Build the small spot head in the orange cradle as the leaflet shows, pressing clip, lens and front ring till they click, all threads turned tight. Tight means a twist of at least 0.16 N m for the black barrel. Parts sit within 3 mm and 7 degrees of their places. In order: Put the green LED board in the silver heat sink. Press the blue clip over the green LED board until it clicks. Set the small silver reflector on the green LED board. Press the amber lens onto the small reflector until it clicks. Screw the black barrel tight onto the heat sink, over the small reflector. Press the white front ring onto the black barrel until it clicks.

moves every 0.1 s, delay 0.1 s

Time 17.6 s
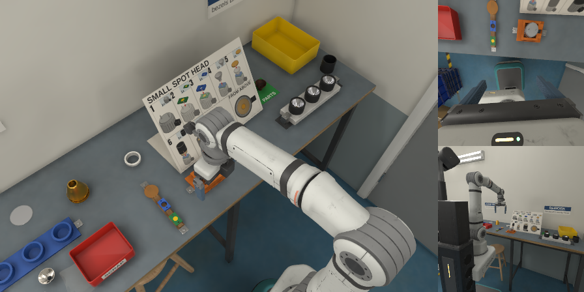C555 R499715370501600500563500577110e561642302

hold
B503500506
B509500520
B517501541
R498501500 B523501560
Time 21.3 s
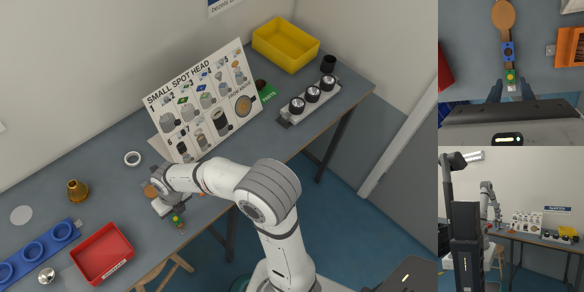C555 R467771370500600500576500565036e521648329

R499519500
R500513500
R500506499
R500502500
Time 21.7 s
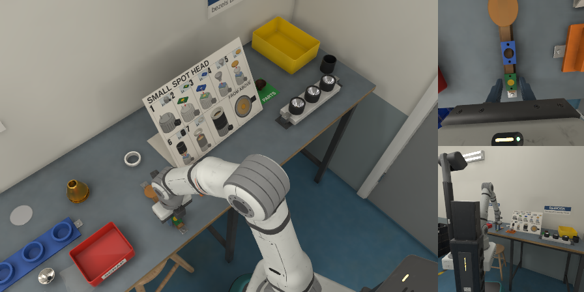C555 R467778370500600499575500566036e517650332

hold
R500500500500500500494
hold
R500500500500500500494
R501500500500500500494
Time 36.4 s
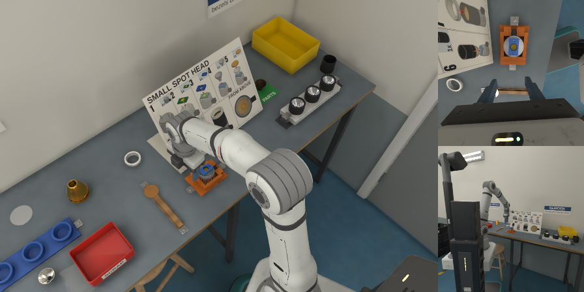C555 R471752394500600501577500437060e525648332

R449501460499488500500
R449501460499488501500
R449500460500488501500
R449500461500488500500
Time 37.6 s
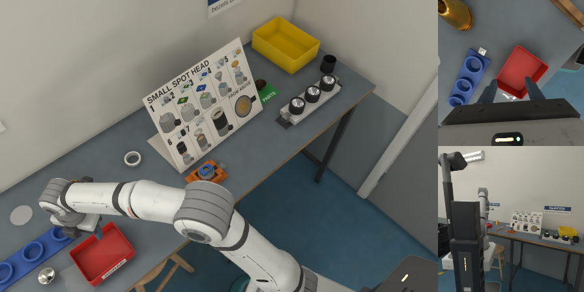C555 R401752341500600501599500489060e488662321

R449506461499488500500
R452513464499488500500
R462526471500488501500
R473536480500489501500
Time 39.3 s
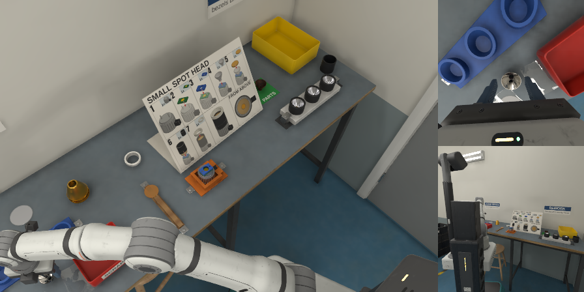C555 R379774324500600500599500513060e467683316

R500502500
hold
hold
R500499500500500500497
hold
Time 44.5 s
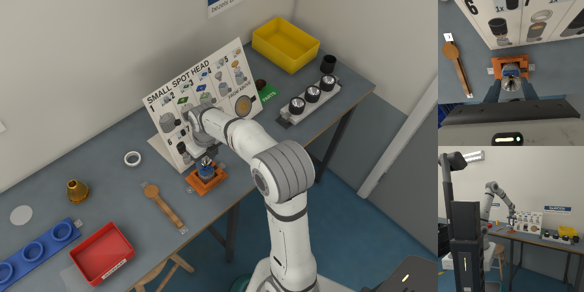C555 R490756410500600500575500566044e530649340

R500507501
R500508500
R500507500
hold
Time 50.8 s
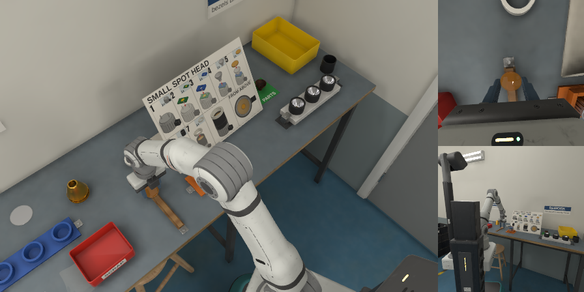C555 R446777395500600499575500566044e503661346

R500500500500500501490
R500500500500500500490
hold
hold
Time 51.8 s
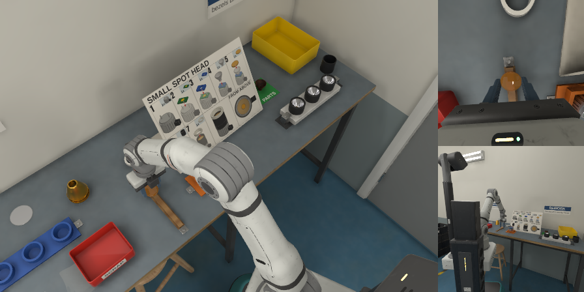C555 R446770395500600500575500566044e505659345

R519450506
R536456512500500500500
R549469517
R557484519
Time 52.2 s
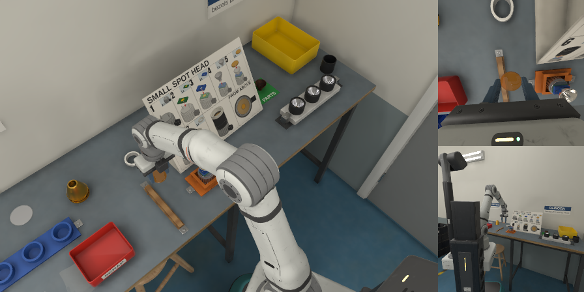C555 R463753401499600500575501566044e518652339

R560493520
R559499520
R553502519
R538507514
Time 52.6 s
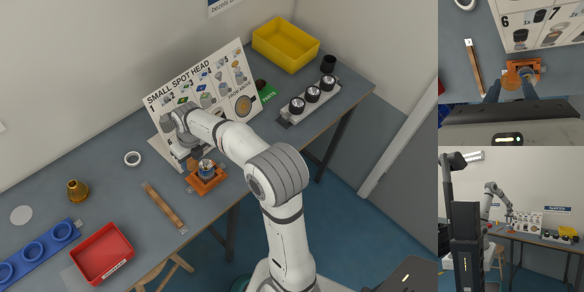C555 R487752409499600499576501566044e529648338

R522510508
R509507503
R503503501
hold
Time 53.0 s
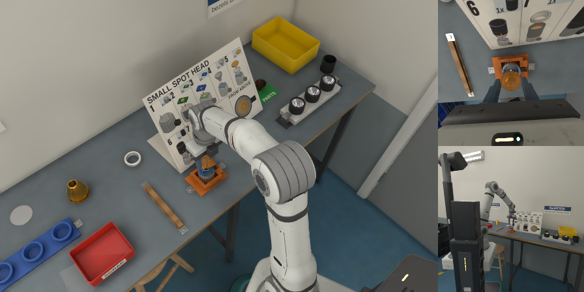C555 R491755410500600499575500566044e530648339

hold
R500503500
R500507499
R500508500
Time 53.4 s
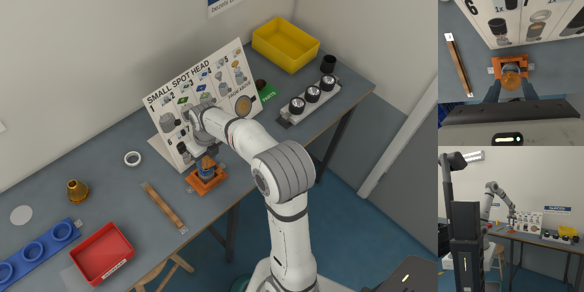C555 R491757410500600499575500566044e530649340

R500507500
hold
R500502500
hold
hold
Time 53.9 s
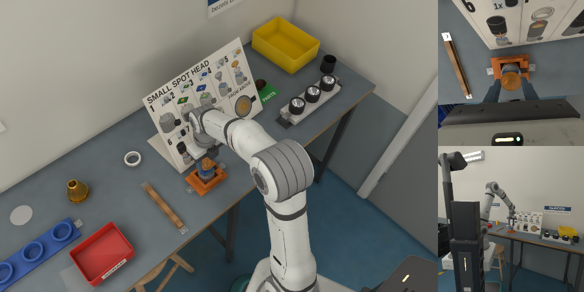C555 R491758410500600500575500566044e530649340

R500506500
R500509500
R500511500
R500513500
R500514500
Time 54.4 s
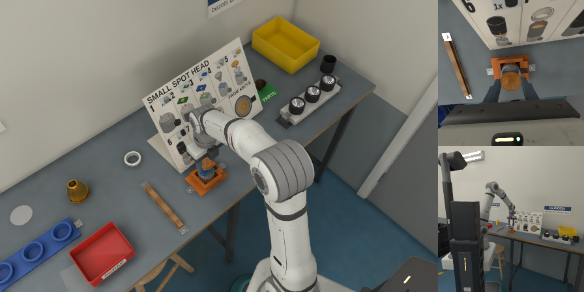C555 R491758410500600500575500566044e529649341

hold
R500513500
hold
R500512500
R500507500
R500501500
R500500500
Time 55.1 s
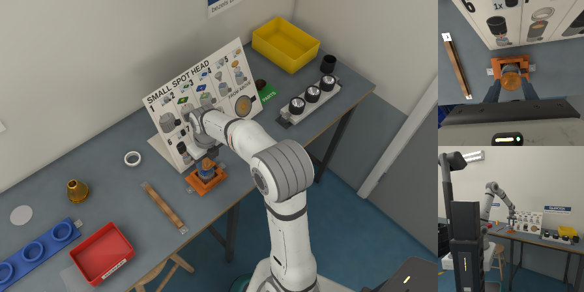C555 R491758410500600500575500566044e530649340

R500500499500500500514
hold
R500500500
hold
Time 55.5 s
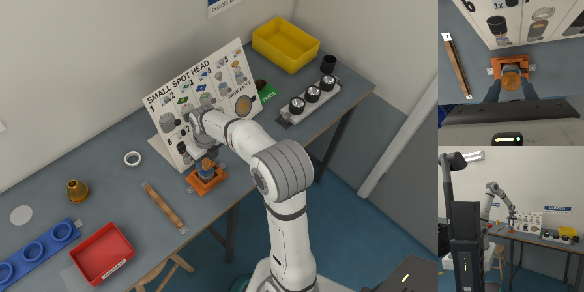C555 R491758410500600500575500566052e530649340

hold
hold
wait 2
R500492500
R501484501
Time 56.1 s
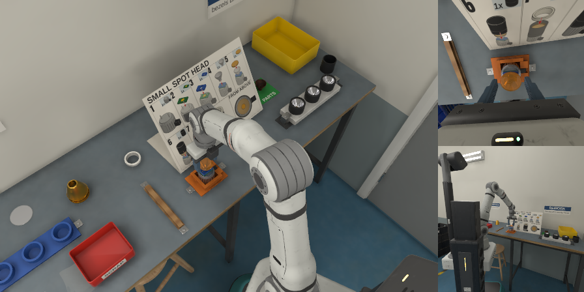C555 R491758410500600499575500566058e530649340

R506480510
R511483520500500500514
R514490527
R515497530
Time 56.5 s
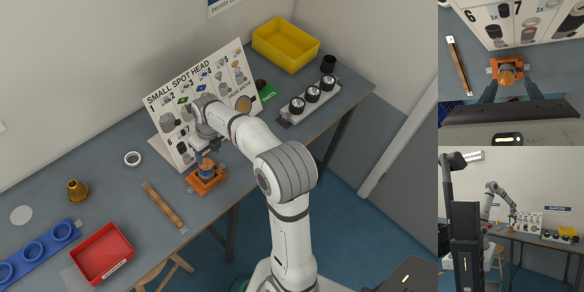C555 R495750417500600499575501566068e531649342

R513500525
R509500517
R505499508
R502500503501500500500
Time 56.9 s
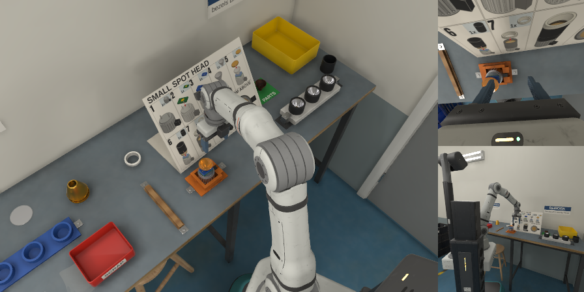C555 R499750425500600499575501566072e532651347

hold
hold
hold
B499500504
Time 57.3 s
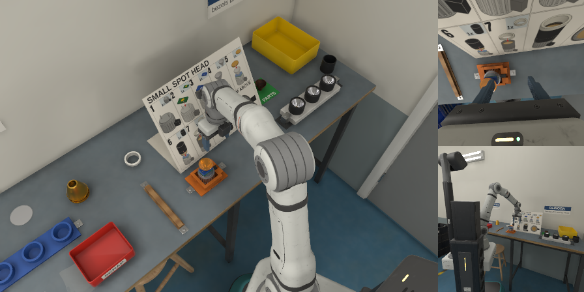C555 R499750425500600500575500566072e532651346

B498500512
B497500523
R499500499 B496500535
B494500547
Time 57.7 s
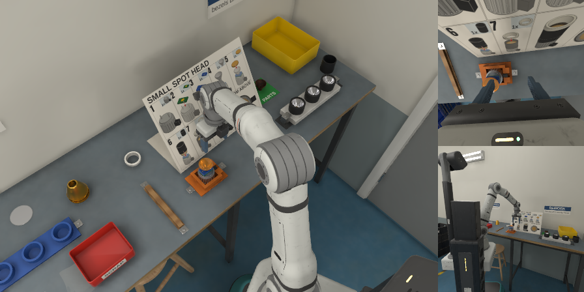C555 R496750423500600500573500568072e531651345

R499500499 B493500558
R499500500500499500500 B492501568
R499500500 B491501579
B490501588
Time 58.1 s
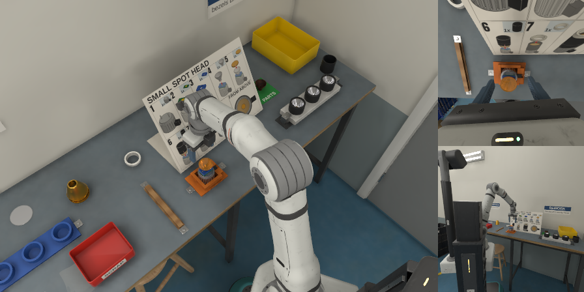C555 R484750413500600500563500578072e529651340

R500500499 B490502597
B490502606
B488502614
B488503619
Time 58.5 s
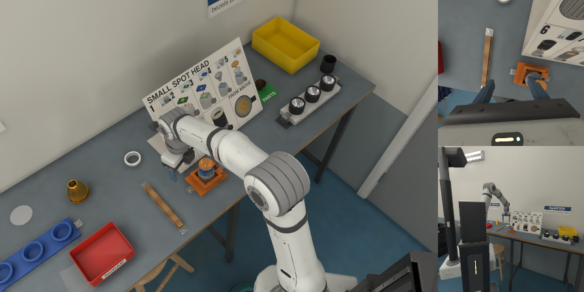C555 R469750395500600500547500588072e527651333

B489505623
R498500498 B487503628
R501500501500500500500 B487504630
B488507626
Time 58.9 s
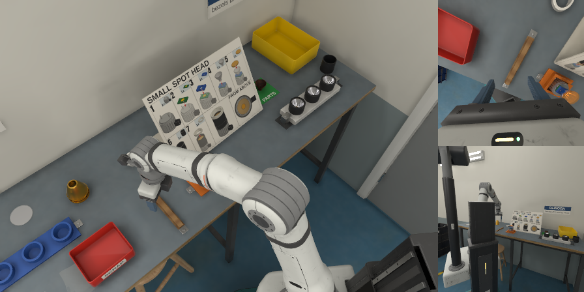C555 R452750365500600500522500598072e526651322

B487505627
B487506625
B489510615
B486507607
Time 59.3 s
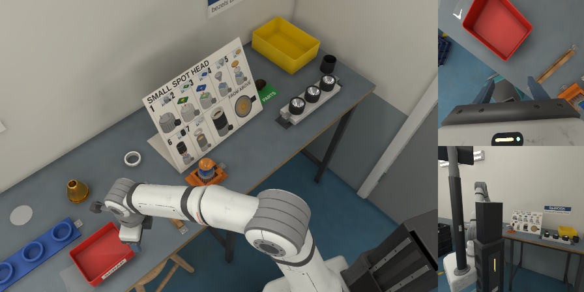C555 R443750333500600500496500600072e526651311

B487509601
R500500500 B489513589
B488511583
R501500506 B490513574
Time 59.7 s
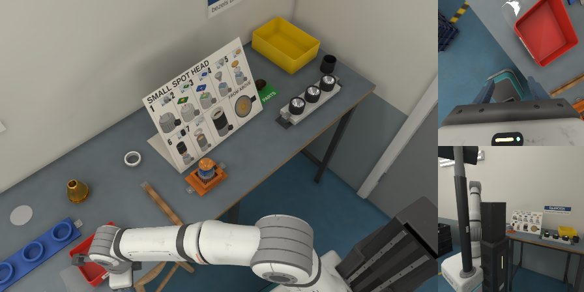C555 R443750315500600500481500598072e528651304

B492514564
B492513555
R500500504 B494514543
B496515531
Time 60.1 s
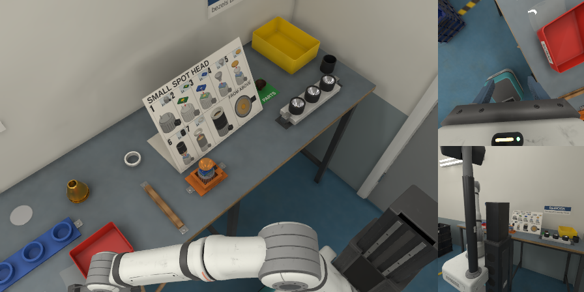C555 R444750301500600500470500595072e530651299

R500500500 B495515517
R500500503500501500500 B490515502
B482516488
B472515476
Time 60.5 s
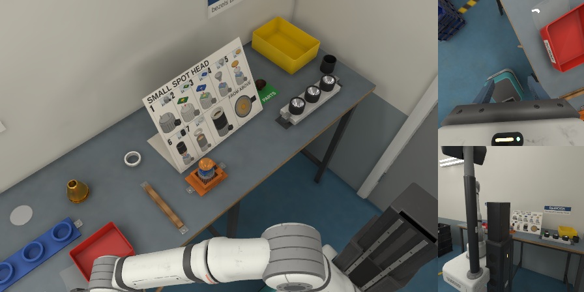C555 R449750309500600500474500597072e533651303

B464514466
R501499501 B458513455
B452512444
R500500501 B448512433
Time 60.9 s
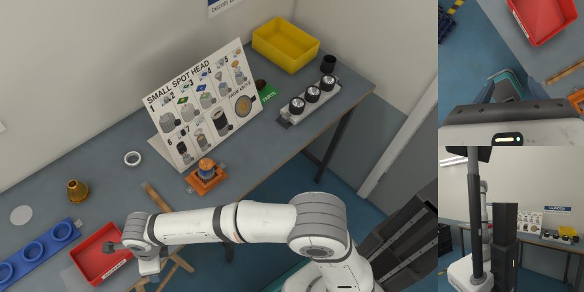C555 R467750339500600500488500599072e548651319

B445511427
R500500501 B444510422
B444510418
B447508419
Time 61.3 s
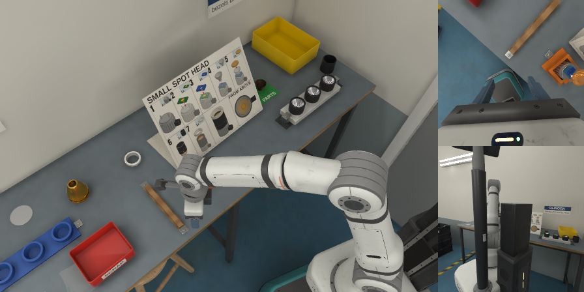C555 R497749378500600500510500600072e572651340

B449509424
B452510432
B460507442
B467507455
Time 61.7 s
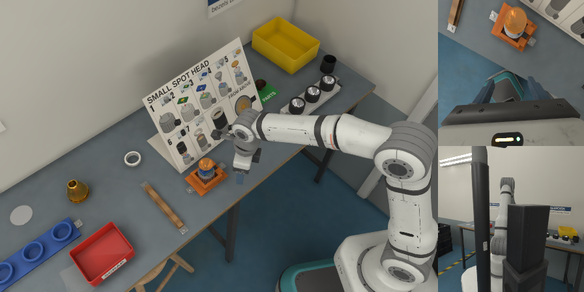C555 R526750406500600500528500596072e595651357

B472510472
R501497496 B481508484
R497502500 B490508496
B498509499
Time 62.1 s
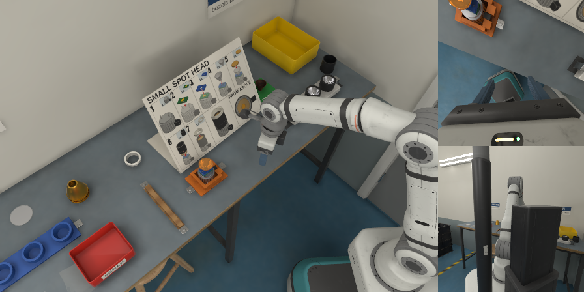C555 R539750414500600500534500594072e605651361

B503509491
B508509478
R500500501 B513508462
B517508441
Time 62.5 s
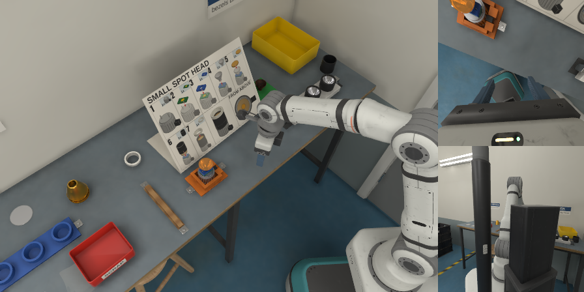C555 R535750415500600500535500594072e602651361

B521507422
R501500501 B526505405
B529503391
R501500501 B532501379
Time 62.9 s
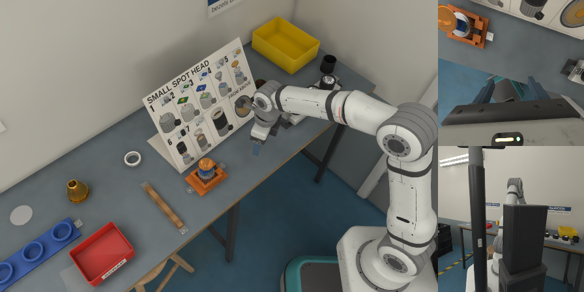C555 R537750431500600500549500587072e595651366

B535498370
B537496367
R499502502 B538495365
R502499499 B539492368
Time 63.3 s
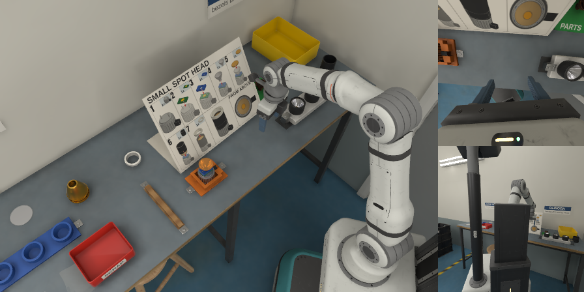C555 R548750452500600500567500574072e590651378

B540488376
B537490386
R501497496 B534488396
B534483422
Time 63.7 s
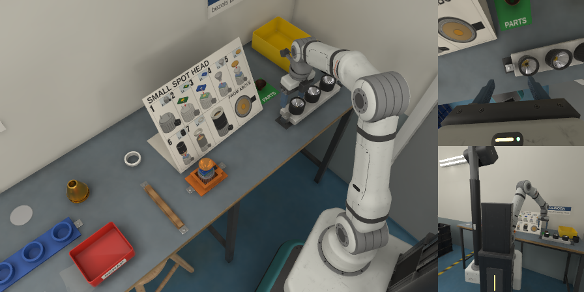C555 R571749475500600501586500551072e588651392

R498504505 B529485434
B524484446
B520480463
R500503502 B514481469
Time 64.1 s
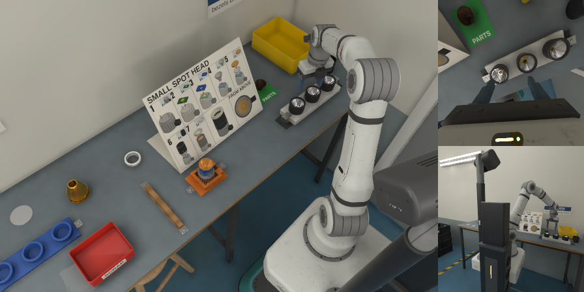C555 R585750489500600500594500534072e587651403

R500498497 B510479478
B505478490
R499500500 B501477498
hold
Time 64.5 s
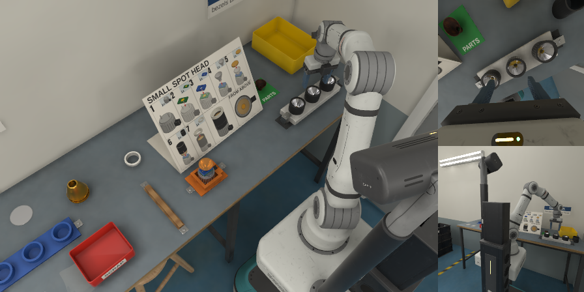C555 R589750491500600500596500529072e586651406

hold
R500501501
hold
hold
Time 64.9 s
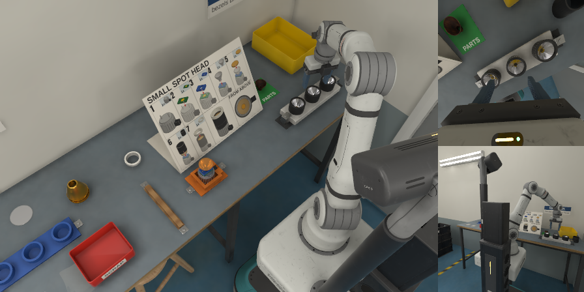C555 R589750491500600500596500529072e587651405

R506500510 B500500500
R512500522
R521502538
R526502549
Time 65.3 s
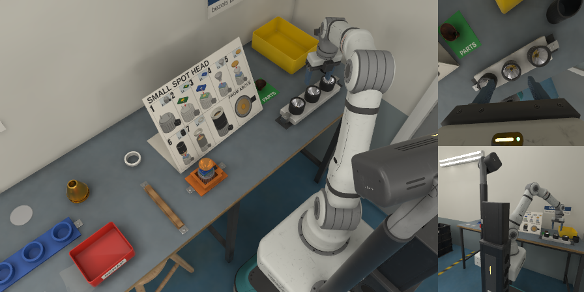C555 R595750503500600500596500529072e589655413

R529502555
R531502556
R531503556
R530506556
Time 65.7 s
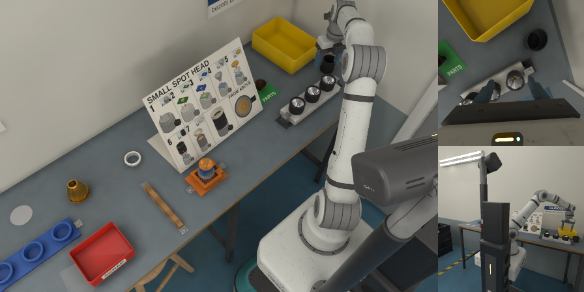C555 R607751524500600500596500529072e595671434

R527516550
R521525540
R513526524
R505522510
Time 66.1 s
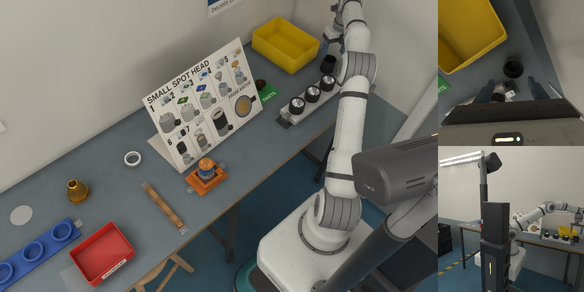C555 R616762541500600499596500529072e600691449

R501512502
hold
hold
hold
